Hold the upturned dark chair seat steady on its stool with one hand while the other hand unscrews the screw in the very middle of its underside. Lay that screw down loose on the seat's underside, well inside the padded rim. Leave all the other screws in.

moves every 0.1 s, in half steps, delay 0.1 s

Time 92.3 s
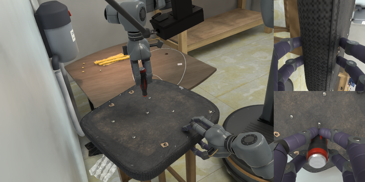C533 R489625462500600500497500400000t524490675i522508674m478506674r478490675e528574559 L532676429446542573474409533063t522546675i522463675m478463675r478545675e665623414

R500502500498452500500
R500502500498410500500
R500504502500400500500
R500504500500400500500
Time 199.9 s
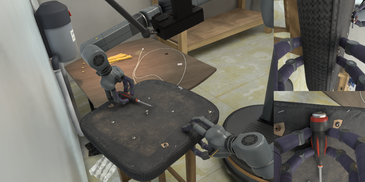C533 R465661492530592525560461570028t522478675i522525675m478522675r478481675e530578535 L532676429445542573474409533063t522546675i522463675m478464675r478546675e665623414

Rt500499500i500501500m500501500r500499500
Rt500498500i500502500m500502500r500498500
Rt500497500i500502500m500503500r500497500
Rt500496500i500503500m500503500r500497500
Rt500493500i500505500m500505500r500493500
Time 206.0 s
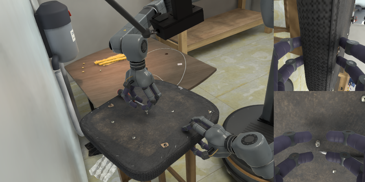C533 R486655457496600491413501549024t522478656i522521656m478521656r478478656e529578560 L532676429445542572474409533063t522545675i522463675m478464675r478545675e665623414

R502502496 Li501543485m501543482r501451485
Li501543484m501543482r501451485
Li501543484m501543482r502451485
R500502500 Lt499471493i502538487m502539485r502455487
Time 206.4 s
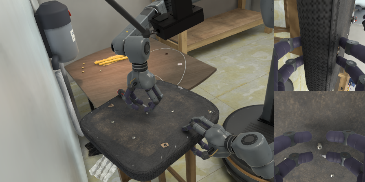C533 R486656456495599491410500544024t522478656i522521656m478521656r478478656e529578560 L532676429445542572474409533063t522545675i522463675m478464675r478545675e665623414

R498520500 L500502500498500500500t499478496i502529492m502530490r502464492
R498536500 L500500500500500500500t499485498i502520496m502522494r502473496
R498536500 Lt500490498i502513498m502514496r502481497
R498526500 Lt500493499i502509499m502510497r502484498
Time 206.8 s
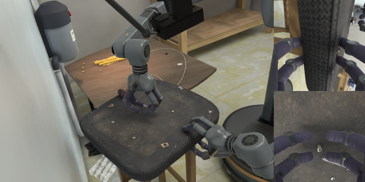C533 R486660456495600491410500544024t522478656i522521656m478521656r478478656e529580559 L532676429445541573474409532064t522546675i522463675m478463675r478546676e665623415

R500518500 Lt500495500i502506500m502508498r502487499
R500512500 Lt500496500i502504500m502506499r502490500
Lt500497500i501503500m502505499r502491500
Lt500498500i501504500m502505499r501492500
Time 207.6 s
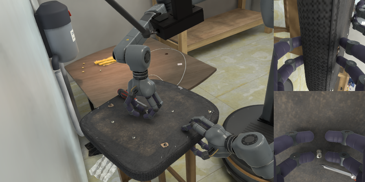C533 R486665456495599491410500544016t522483656i522518656m478519656r478482656e529581559 L532675429445542573474409533067t522547676i522461675m478462675r478547676e665623414

Rt500502500i500495500m500495500r500505500 Li501502500m501503500r501494500
Rt500503500i500495500m500495500r500506500 Li501502500m501503500r501494500
Rt500504500i500495500m500495500r500500499 Li501502500m501503499r501494499
Rt500504500i500495500m500500499 Li501502500m501502499r501494499
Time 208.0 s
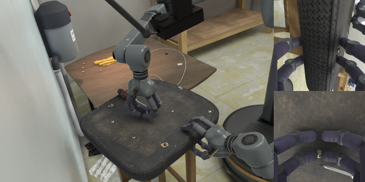C533 R486664456495599491410500544006t522487656i522513656m478513656r478486657e529581558 L532675429445542573474409533068t522548676i522461675m478461675r478547676e665623414

R500502500t500504500i500495500 Li501502500m501502499r501494499
Rt500504500i500496500m500501500 Li501502500m501502500r501494500
Rt500500499i500498499m500497499r500502499 Li501502500m501503500r501494500
R500492500t500500498i500498498m500496499r500503499 Li501502500m501503500r501494500
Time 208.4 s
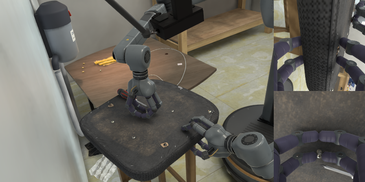C533 R486664456495599491410500544000t522491657i522508657m478513656r478486656e529581558 L531675429445542573474409533068t522548676i522460676m478461675r478547676e665623414

R500486500 Li501502500m501502500r501494500
R500482498t500502499i500498498m500497499r500503499 Li501502500m501502500r501494500
R502480498 Lm501502499r501494499
R500480500i500498499 Li501502500m501502499r501494499
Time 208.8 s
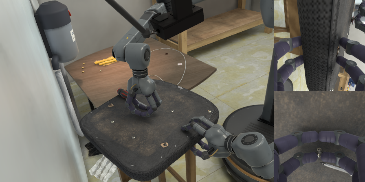C533 R486662456495599491410500544000t522491656i522507655m478511655r478487655e529580559 L532675429445542573474409533068t522548676i522461676m478461675r478547676e665623414

R500484502 Lm501502499r501494499
R500490500 Li501502500m501502500r501494500
R500496500 Li501502500m501502500r501494500
Li501502500m501502500r501494500
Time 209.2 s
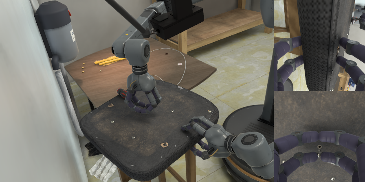C533 R486659456495599491410500544000t522491656i522507655m478511655r478487655e529579559 L531675429445542572474409533068t522548676i522461676m478461675r478547676e665623414

Li501502500m501502500r501494500
R500500500498500500500 Lt500499500m501502500r501495500
R502494498496498502500 Li500501500m500501500r500498500
R504490496490496503500 Lt500501500i500499500m500499500r500501500
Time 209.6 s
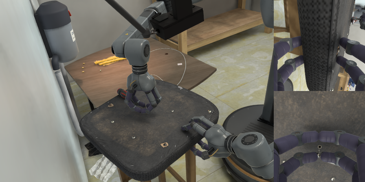C533 R486658456495599490410500544000t522491656i522507655m478511655r478487655e529579560 L532675429445542573474409533068t522548676i522461676m478461675r478547676e665623414

R509490491481492506500 Lt500502500i500497500m500497500r500502500
R513494487473490508500 L500500500t500503500i500496500m500496500r500503500
R515496485467490509500 Lt500504500i500495500m500495500r500504500
R518496483465488511500 Lt500511500i500483500m500483500r500512499
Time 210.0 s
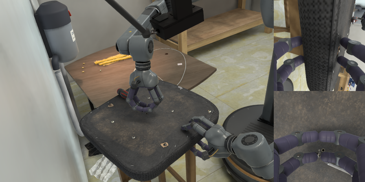C533 R488656453491596474408502538000t522491656i522507655m478511655r478487655e530579567 L532676429445542573474409533074t522551676i522458676m478458675r478550676e665623414

R518496483465488511500 Lt500518500i500476500m500476501r500519500
R516496483465488509500 Lt500513500m500480500r500513500
R515498485467488509500 Lt500505500m500489500
R516500483467488511500
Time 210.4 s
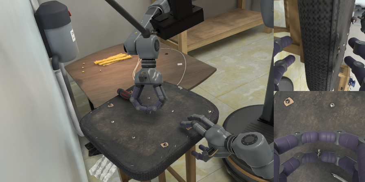C533 R491655449487586450404503529000t522491656i522507655m478511655r478487655e533580579 L532676429445542573474409533113t522567676i522435676m478435676r478566676e665623414

R516500483465488511500
R516500483465488509500
R513504485469490509500
R509510489473492508500
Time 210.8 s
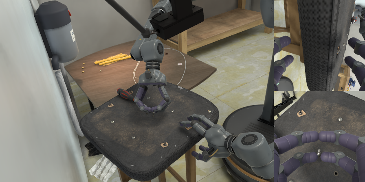C533 R495655444487570430402502520000t522491656i522507655m478511655r478487655e537581587 L532676429445542572474409533114t522567676i522433676m478433676r478567676e665623414

R505520492484494505500
R502530498e504514498
R502528498498500502500e501510494
R500524500e502510498
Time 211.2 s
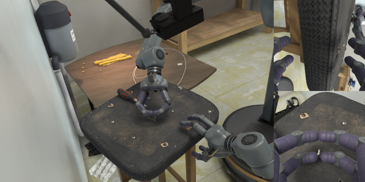C533 R495659443487562423401500516000t522491656i522507655m478511655r478487655e539585588 L531676429445542572474409533114t522567676i522433676m478433676r478567676e665623414

R502516500e502508498
R502510500t500501499e500504498
Rt500497500i500502500m500501500r500499500e500504498
R500510500t500490501i500510500m500508500r500494500
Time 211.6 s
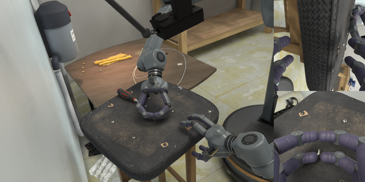C533 R495661443486562422401500517000t522491656i522507655m478511655r478487655e539586588 L532675429445542572474409533114t522567676i522433676m478433676r478567676e665623414

Rt500487501i500515501m500512501r500490501
Rt500489501i500513501
Rt500495499i500508500
Rr500498500
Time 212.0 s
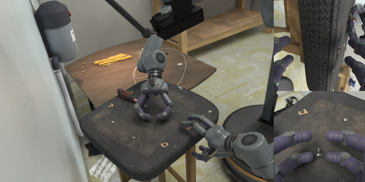C533 R495662443487562423401500517025t522477657i522521656m478522656r478478656e539587588 L532676429445542572474409533114t522567676i522433676m478433676r478567676e665623414

Rm500501500
hold
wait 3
R500490500500500498500 L507494491
R500478500500502496500 L516486479
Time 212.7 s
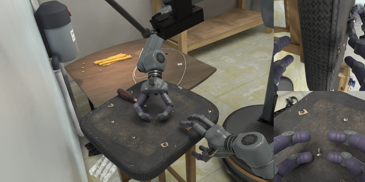C533 R495662443487562423401500517028t522477656i522524656m478523656r478477656e539587588 L532676429446542573474409533114t522567676i522433676m478433676r478567676e665623414

R500464502501506492500 L527478464
R497460506503510488500t500504500i500496500m500496500r500504500 L534474455
R491462515506514482500t500505500i500495500m500495500r500505500 L539470447
R486468521506518478500i500495500m500495500r500505500 L541466447
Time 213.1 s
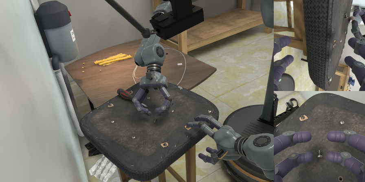C533 R495655444487564424403507523023t522479656i522522656m478522656r478479656e539583589 L538671420445542572474409534114t522567676i522433676m478433676r478567676e670622410

R479474528508520475500t500503500i500495500m500495500r500505500 L538456451
R477478532508522473500i500495500m500495500r500505500 L534448455
R477480534508522473500t500503500i500495500m500495500r500505500 L527440462
R477480534508522473500t500503500i500495500m500495500r500505500 L523434470
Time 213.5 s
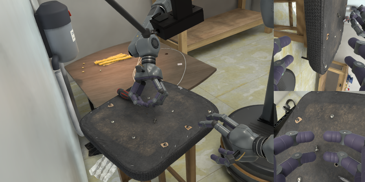C533 R491650450488571430411523538013t522483656i522516656m478515656r478485656e538578591 L546661409445542572474409533114t522567676i522433676m478433676r478567676e678619405

R477482534508524475500t500504500i500495500m500495500r500505500 L516442477
R477484536510526477500t500504500i500495500m500495500r500505500 L511460485
R474492540510526479500t500504500i500495500m500495500r500505500 L507480495
R472496542508528481500t500504500i500495500m500495500r500505500 L502494498
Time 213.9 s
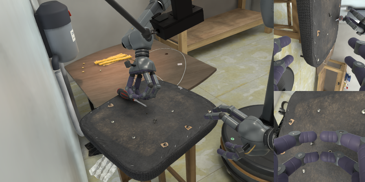C533 R485646459490577437425536556003t522488656i522510656m478509656r478491656e539575593 L549650405445542572474409534114t522567676i522433676m478433676r478567676e682616400

R472502544510530481500t500504500
R470504546510530483500t500504500
R470504546509530485500t500501499i500498499m500496498r500504498
R470502546509532485500t500501499i500495498m500495497r500505497
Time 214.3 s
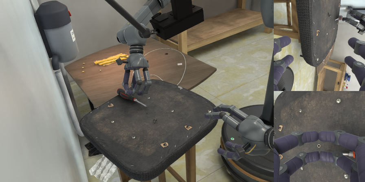C533 R479647469487582445446541573000t523491656i522507657m478508657r478492657e539572595 L549649405445542572474409533114t522567676i522433676m478433676r478567676e682615400

R470502546510532483500
R470504546510530483500t500502499i500496498m500495497r500505497
R470504546509530485500
R470504546511532485500
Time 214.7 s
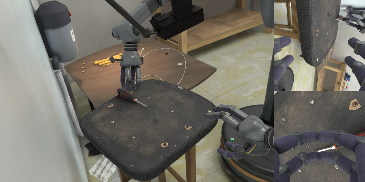C533 R472648479486588454470541586000t523491656i522506656m478508657r478492657e540571596 L549649405445542572474409533114t522567676i522433676m478433676r478567676e682615400

R470502544512532483500m500496498r500504498
R470504544510530483500
R470504546510530483500i500497498
R470504546509532485500r500503498e495496492
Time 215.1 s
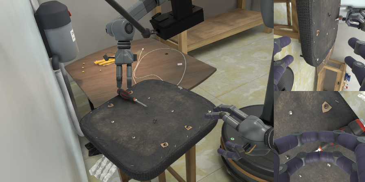C533 R466649490488592464497536593000t523491656i522506656m478508657r478492657e539570595 L549649405445542572474409533114t522567676i522433676m478433676r478567676e682615400

R470504546509532485500t500501499m500497498e493494489
R470504544510530483500m500497497r500503497
R470504544510530483500i500498498
R470504546509530485500
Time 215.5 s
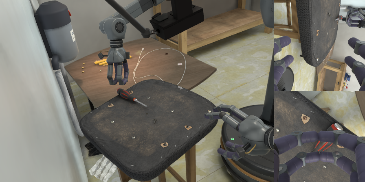C533 R459650500493596472524529593000t523490656i522506656m478508656r478492656e538570593 L549649405445542572474409533114t522567676i522433676m478433676r478567676e682615400

R470504548511532485500
R470504546511532485500m500498499r500502499
R468504543509530485500
R468508541509530485500
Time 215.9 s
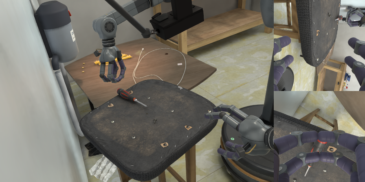C533 R451651512500598481551516585000t523490656i522506656m478508656r478492656e535572587 L549649405445542572474409533114t522567676i522433676m478433676r478567676e682615400

R475518536509530485500
R486534525511528489500
R493550511511526493500
R498558502510524495500
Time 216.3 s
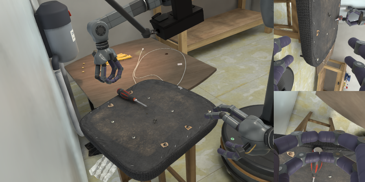C533 R448657517505599487567506574000t523490656i522506656m478508656r478492656e533574582 L549649405445542572474409533114t522567676i522433676m478433676r478567676e682615400

R502550498508520497500
R502536496506514499500
R502518498
hold
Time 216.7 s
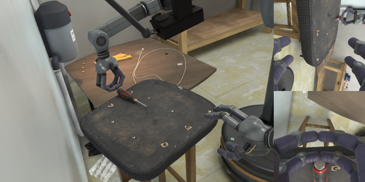C533 R448666517507599492577500564000t523490656i522506656m478508656r478492656e532577576 L549649405445542572474409533114t522567676i522433676m478433676r478567676e682615400

R500500502
hold
Rm500499499
R505500494r500501499
R509500489m500498498r500501498
